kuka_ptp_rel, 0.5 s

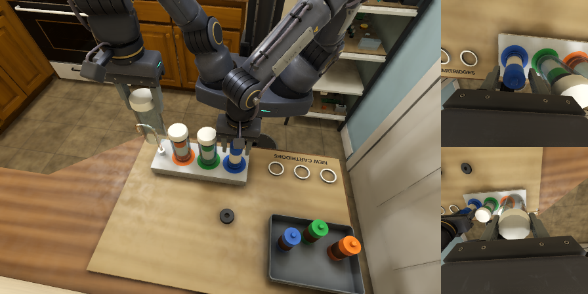R joints 10 22 27 76 -29 90 -164, 487 -236 316, 0 0 -100, 3 -100 0, 57. L joints -36 44 -4 93 -17 55 46, 434 -28 126, 0 0 -100, 2 -100 0, 56. Torso joints 524. Base. Camera 814 -12 660, -58 -9 -81, -17 98 1

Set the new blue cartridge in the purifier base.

R: PTP_REL {A1 0.01, A2 -0.03, A3 0.00, A4 0.05, A5 0.01, A6 -0.02, A7 0.01}
R: GRIP(46.6)
L: PTP_REL {A1 -0.82, A2 -3.41, A3 0.55, A4 -3.18, A5 0.88, A6 6.65, A7 -0.96}
